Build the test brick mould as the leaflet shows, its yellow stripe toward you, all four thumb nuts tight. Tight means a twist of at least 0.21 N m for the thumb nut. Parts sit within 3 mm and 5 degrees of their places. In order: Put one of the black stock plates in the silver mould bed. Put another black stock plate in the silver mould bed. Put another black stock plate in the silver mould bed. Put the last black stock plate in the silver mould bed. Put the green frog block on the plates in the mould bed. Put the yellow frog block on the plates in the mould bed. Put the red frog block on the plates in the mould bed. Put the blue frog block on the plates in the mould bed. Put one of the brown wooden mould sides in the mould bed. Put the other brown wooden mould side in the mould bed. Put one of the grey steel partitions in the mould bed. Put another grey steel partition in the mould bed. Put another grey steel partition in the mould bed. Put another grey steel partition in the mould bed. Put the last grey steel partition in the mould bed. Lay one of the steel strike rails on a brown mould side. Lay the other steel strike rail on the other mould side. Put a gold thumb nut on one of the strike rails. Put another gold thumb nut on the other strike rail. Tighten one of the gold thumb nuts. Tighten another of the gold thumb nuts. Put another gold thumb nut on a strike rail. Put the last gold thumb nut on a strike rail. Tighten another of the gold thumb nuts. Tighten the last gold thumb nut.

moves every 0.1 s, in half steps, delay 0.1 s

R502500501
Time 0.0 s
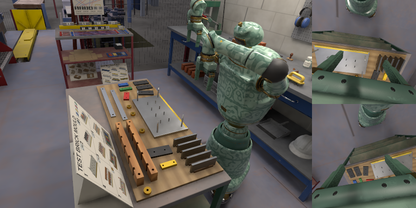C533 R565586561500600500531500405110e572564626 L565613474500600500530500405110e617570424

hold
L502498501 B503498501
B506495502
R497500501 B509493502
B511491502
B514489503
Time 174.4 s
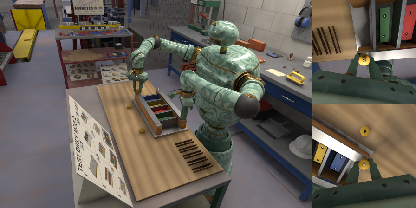C533 R481652518500600499417500555027e504595588 L545654459501600499515500599027e589596401

R502500501500610500500 L495498504502610501500
R502500501500612500500 L495498504502612501500
R502500501500612500500 L495498506503610499500
R502500501500612500500 L496498507503612499500
R502500501500612500500 L496498507503612499500
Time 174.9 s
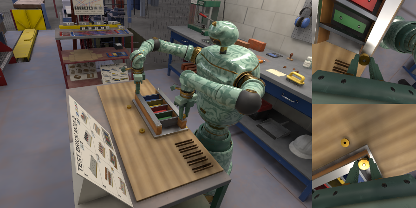C533 R481652518500600499505501600027e503598588 L545654458500600499593500536027e590592402

R502500501500612500500 L498498508503610499500
R502500501500612500500 L498498508503610499500
R502500501500612500500 L498498508503612499500
R502500501500612500500 L500498509504612497500
R502500501500610500500 L501498507502612496500e500484504
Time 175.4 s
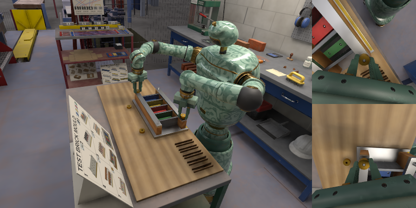C533 R481652518500600499589500545027e502603588 L544654458500600499578500438027e590589403

R502500501500610500500e497528496 L501498507501612498500
R502500501500610500500 L502498505501610498500
R502500501500612500500 L502498505501612498500
R502500501500586500500 L502498505501586498500
R502500501500540500500 L503498504501540498500
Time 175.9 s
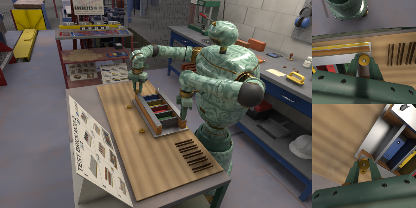C533 R481652518500600499588499452027e502609587 L544654459500600500493500400027e590585404

L503498504501512498500
hold
hold
R502500501500500500514 L503498504501500498515
R502500501500500500512 L503498504501500498512
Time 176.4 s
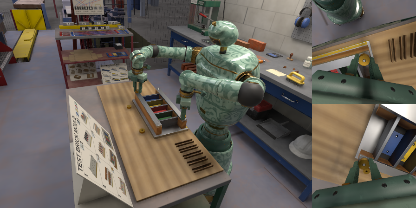C533 R481652518500600499585499448027e502609587 L544654459500600500487500401042e590585404

hold
R502500501 L502498501500498500500
R502500501500476500500 L502500501500476500500
R500498500500434500500 L502500501500434500500
R500498500500406500500 L500498500500406500500
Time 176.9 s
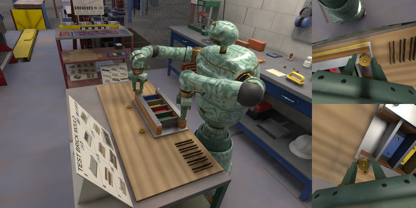C533 R481652518501600499595499468039e502608587 L544654459500600500511500401039e590586404

R502498501500398500500 L500498500500398500500e502504496
R502498501500396500500 L502500501500396500500
R500498500500396500500 L502500501497396501500
R500500500498396499500 L503500499497396501500
R500498500498396499500 L500500500500396500500
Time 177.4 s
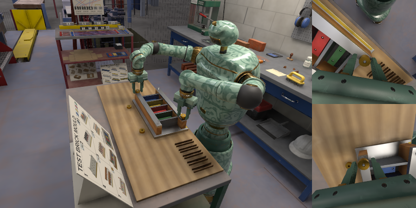C533 R481652518501600499580500561039e503603588 L544654459500600499588499453039e590588403

R502498501499396502500 L502498501502396501500
R502498501499396502500 L502498501499396502500
R502498501500396500500 L502500501499396502500
R499498502500398500500 L500500500500398500500
R500498500500398500500 L500500500500396500500
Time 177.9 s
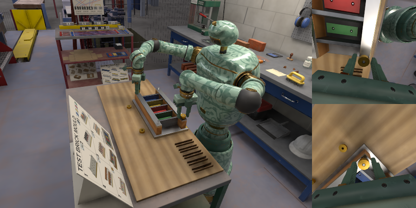C533 R482652519501600499493501600039e503598588 L544654459500600500588500547039e589593402

R500498500500398500500 L502498501500396500500
R502498501500396500500 L502498501500398500500
R502498501500396500500 L500500500497398501500e499506497
R500498500500398500500 L500500500497398501500
R500500500498396499500 L502498501500396500500
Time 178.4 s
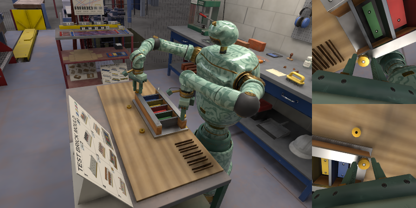C533 R482652518500600500414500550039e504595588 L544654459500600500510500599039e589596402

R500498500498396499500 L502498501500396500500
R502498501500396500500 L502500501500396500500
R502498501500398500500 L500500500499396502500
R502498501500396500500 L502500501498396499500
R500498500500396500500 L502500501498398499500
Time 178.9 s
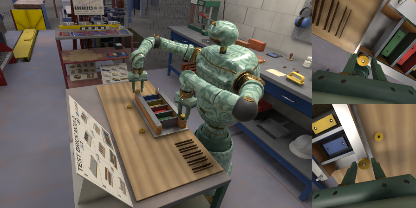C533 R481652518500600499410500456039e504592587 L544654459500600500422500563039e588601401

R502500501500398500500 L500500500499398502500
R502500501500398500500 L500500500499396502500
R500498500500396500500 L502498501500396500500
R500498500500394500500 L502498501500396500500
R502498501500396500500 L500500500500398500500
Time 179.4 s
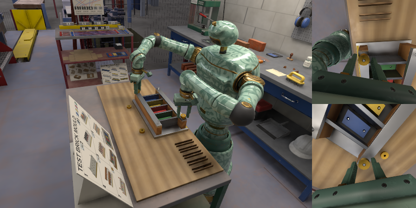C533 R481652518500600499487499401039e505590587 L544654459500600500404500471039e588607401

R502498501500420500500 L500500500500420500500
R502498501500462500500 L502500501500462500500
hold
hold
R500500500500502500481 L502498501498500499481
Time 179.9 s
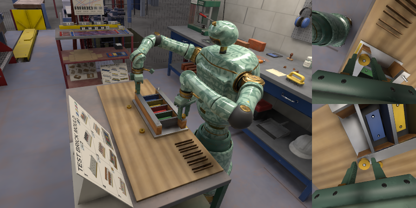C533 R482652519500600499524499403039e505589587 L544654459500600500421500438039e587609401

hold
hold
hold
R501500503500508500500 L502498501500508500500
R501500503500546500490 L502498501500546500490
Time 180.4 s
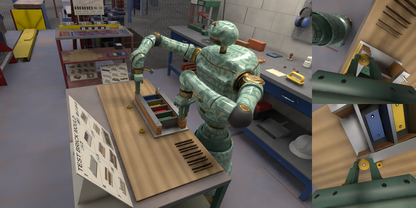C533 R482652518500600499521499402027e505589587 L544654459500600500420500440027e587609401

R501500503500588500500 L502498501500586500500
R501500503500608500500 L500498500500606500500
R501500503500612500500 L500498500501610498500
R501500503500612500500 L500498500501608498500
R501500503500612500500 L498498499501608498500
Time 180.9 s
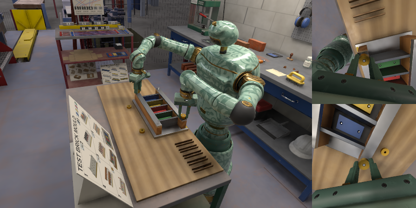C533 R482652518500600499433499426027e505591587 L544654459500600500404500529027e588603401

R502500501500610500500 L498498499501608498500
R502500501500610500500 L497498501500606500500
R501500503500612500500 L497498501500608500500
R501500503500612500500 L497498501500608500500
R502500501500612500500 L496498503502610501500e503476504
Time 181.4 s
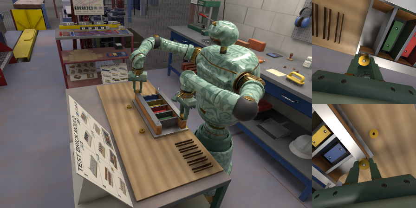C533 R481652518500600499402500520027e504594588 L545654459500600500474500596027e589598401

R502500501500612500500 L496498503502610501500
R502500501500612500500 L496498503502610501500
R502500501500612500500 L495498504502610501500
R502500501500610500500 L495498504503608499500
R502500501500610500500 L495498504503608499500
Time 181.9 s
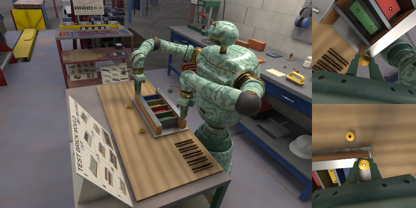C533 R481652518500600499468501595027e503597588 L545654458500600499569500572027e590593402

R502500501500612500500 L497498505503610499500
R502500501500612500500 L496498507503610499500
R502500501500610500500 L496498507503608499500
R502500501500610500500 L498498508503608499500
R502500501500612500500 L499498506503610499500
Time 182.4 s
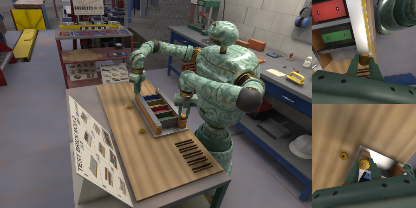C533 R481652518500600499567500574027e503602588 L544654458500600499597500478027e590590403

R502500501500606500500 L499498506503604499500
R502500501500590500500 L501498507501588498500
R502500501500572500500 L501498507501570498500
R502500501500562500500 L502498505501562498500
R502500501500556500500 L502498505503554499500
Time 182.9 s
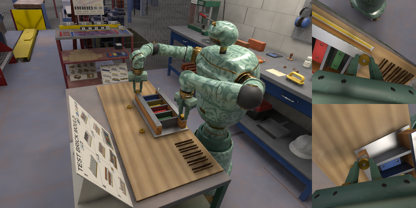C533 R481652518500600499600500507027e502605588 L544654458500600500556499417027e590587403

R502500501500538500500 L502498505502536501500
L498498504500516500500
L498498504
hold
R502500501498502499515 L498498504499502502514
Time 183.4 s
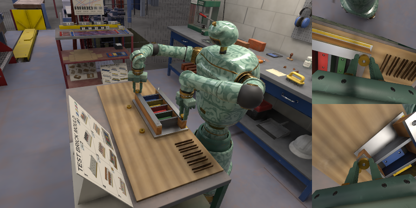C533 R481652518500600499600500492028e502606588 L544654459501600500543500410028e590587404

R502500501498502499511 L498498504499502502511
R501500503500502500500
hold
R503494499 L503496499
R500478500 L502480501e505484503
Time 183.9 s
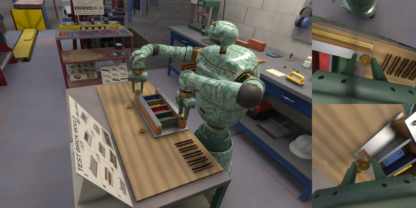C533 R482652519500600499600500491039e502606588 L544654459500600500542500409039e590587404

R500460500500496500500 L500460500
R499438497500484500500 L492436498500492500500
R496428494500466500500 L484424496500478500500
R492446489500446500500 L465442493500456500500
R491478486500432500508 L446470490500436500508
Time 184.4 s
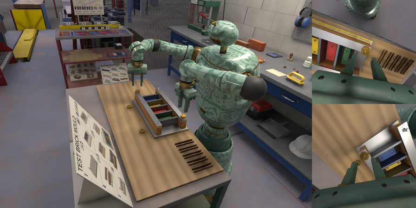C533 R481638517500600499599500515039e503596585 L540639458500600500557500418039e591579406

R487500486500426500500 L437496488500426500500
R488510485500426500500 L439510487500426500500
R489514486500424500500 L439514487499426502500
R489516486500424500500 L439516487499426502500
R489516486500426500500 L439518487499426502500
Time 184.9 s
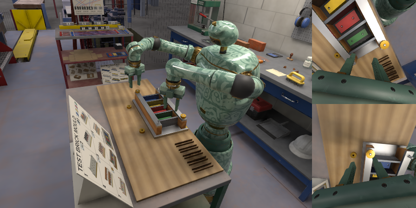C533 R477641513501600499565500576047e504594580 L523640455501600500597499474047e582582411

R489518486499424502500 L439518487499426502500
R492516485499424502500 L439516487499428502500
R491516486500424500500 L438516489497426501500
R489516486500426500500 L439518487496426503500
R489516486500426500500 L439520487498426504500
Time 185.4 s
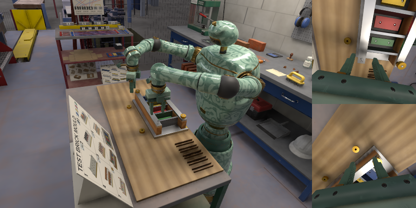C533 R474646509501600500499500600047e504594575 L506645451501600500590499543047e571587419

R489516486498424499500 L439528487499426502500
R489516486497424501500 L439540487499428502500
R489520486499426502500 L449560490498442504500
R490524484500426500500 L466576492498458504500
R492538485500428500500 L482568495499476502500
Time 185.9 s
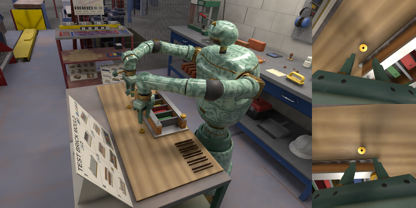C533 R471651505501600499434501575047e504596569 L492658448501600501552499586047e562597427

R493552487499436502500 L495550497
R496556495499458502500 L500528500
R499544497500482500500
R501524498
hold
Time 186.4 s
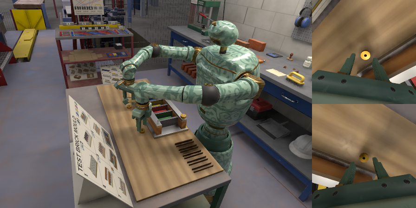C533 R470663502501600500413501549047e503602566 L491665448500600500549500587047e561601427

hold
hold
R502508501 L504518506500502500500
R502520501 L504536509500504500500
R500530500 L504538506
R500530500 L502528501
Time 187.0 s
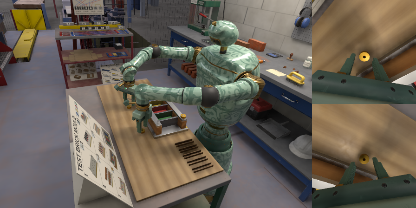C533 R470667502501600499413501550047e503605566 L492670449500600500550499587047e560605427

R502524501 L502514501
R502516501
R502508501
R502502501500500500473 L500500500500502500473
hold
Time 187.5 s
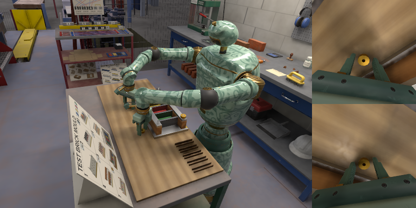C533 R470672502501600499413501550042e503607566 L492673449500600500550500586047e560606427

hold
hold
R502496501 L502494501
R500480500 L502478501
R500460500 L503458499500494500500
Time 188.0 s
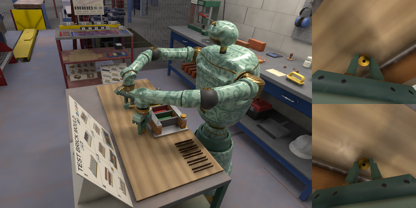C533 R470671503501600499413501550029e503606566 L492673449500600500551499586029e560605427

R504432502499496502500 L507434499500478500500
R507412504500490500500 L511418501500460500500
R519408512500470500500 L515426501500442500500
R530416520500448500500 L520446501500430500500
R536434525501434498500 L520460501500426500500
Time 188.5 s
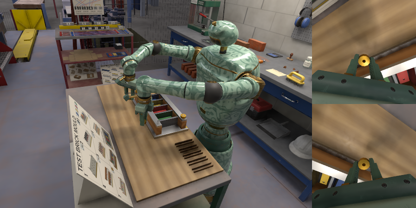C533 R472651504500600499406500535029e504593571 L494655449500600500518500598029e564595425

R540456527501430498500 L518470500500426500500
R540472527501428498500e503484542 L519476498500424500500
R542478528501426498500 L518476500500424500500
R543484526501426498500 L520476501500426500500
R543486526500426500500 L520476501500424500500
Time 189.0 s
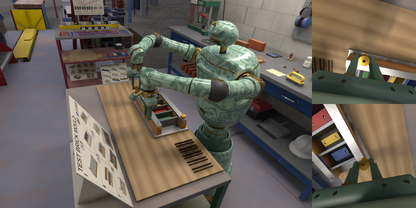C533 R483641512500600499405500469029e505587582 L499648449500600500449500586029e567592421

R543488526500426500500 L519478498500424500500
R542486528501426498500 L519478498500424500500
R542486528501426498500 L520476501500424500500
R543486526501426498500 L520476501500426500500
R543488526501426498500 L520476501500426500500
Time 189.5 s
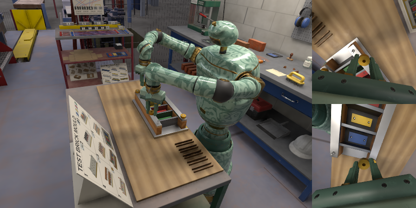C533 R494638519500600499447499415029e508583592 L504642449499600500405499531029e571590418

R543488526501426498500 L518478500500424500500
R543486526500428500500 L519482498501424498500
R541488526500428500500 L518492500501428498500
R543494526501426498500 L515514501500438500500
R540504527501430498500 L512536499500454500500
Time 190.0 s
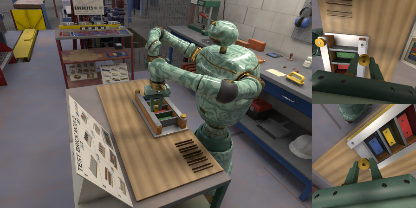C533 R505635526500600499514499401029e511580600 L508638449500600500407500463029e573591415

R532526521500444500500 L507540499500476500500
R522544514500462500500 L504530502
R512542506501480498500 L502516501
R504530502
R502516501
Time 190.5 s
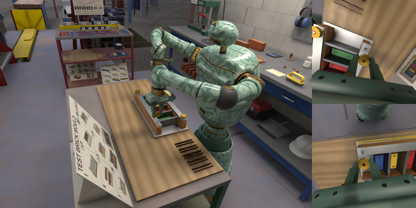C533 R511644530501600500551499414029e510584603 L510646448500600500414500449029e573596413

hold
hold
hold
R512498506 L507500490
R521500511 L513502480
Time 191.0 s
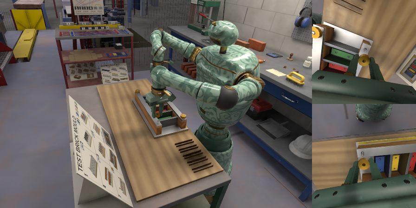C533 R512645531501600499550499414029e510585603 L510646448500600500414500450029e574596413

R518506509 L510506485
R509510505 L505510494
R503514504 L503514499
R502514501 L502514501
R503514499 L502514501
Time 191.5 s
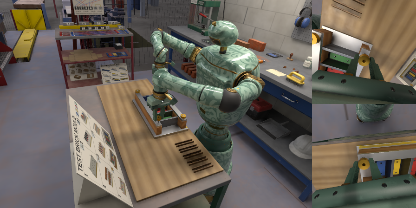C533 R514648532501600500550499414029e510587605 L511649445500600500414500449029e576598411

R502514501 L500514500
R502516501 L500516500
R502516501 L502514501
R502508501 L502508501
R503502499
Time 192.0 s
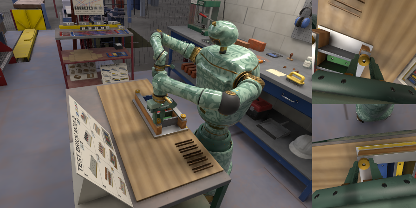C533 R514652532500600500550499414029e509588604 L511653445500600500414500449028e575600410

hold
hold
R503502499498544499500 L502502501500540500500
R503502499500588500500 L502502501500582500500
R503502499500604500500 L502502501500596500500
R503500499498606499500 L502502501500600500500
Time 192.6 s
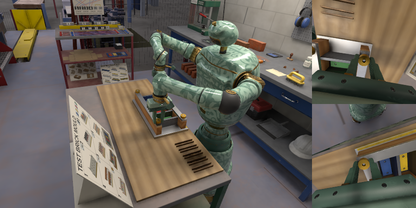C533 R514652532500600500511500401029e508590604 L511653445500600500401500486028e576598411

R503500499498606499500 L500502500500600500500
R504500497500608500500 L500502500501600498500
R502500496501606498500e496508498 L500502500500598500500
R501500498498606499500 L500502500500600500500
R500500500498606499500 L500502500500598500500
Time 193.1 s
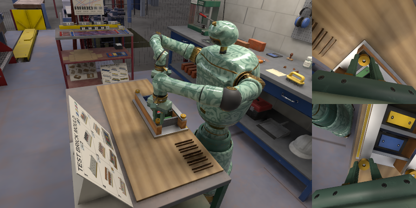C533 R515652532500600500422500437027e508593605 L511653445500600500430500571028e576595411

R500500500500606500500 L500502500500598500500
R501500498500606500500 L500500500500598500500
R501500498500606500490 L500500500500598500500
R501500498500606500500 L500500500500598500500
R501500498500604500500 L499500502500598500500
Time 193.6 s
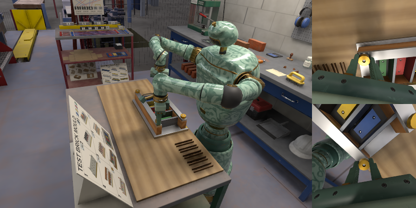C533 R514652532500600499405500532027e507598605 L512653445500600500514500599028e576592412

R501500498501604498500 L499500502500598500500
R501500498501606498500 L501500503501598498500
R503500499500606500500 L502500501501598498500
R503500499500604500500e498512499 L502500501500598500500
R503500499500606500500 L502500501500600500500
